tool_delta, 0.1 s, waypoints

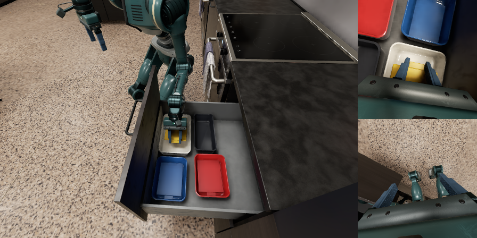R -370 344 724, 0 100 0, -66 0 75, 110. L -25 706 424, -3 88 -48, -100 0 5, 39. Camera 787, -1 78 63, 100 1 0

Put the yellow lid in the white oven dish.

R500500500 L501499499499500500497
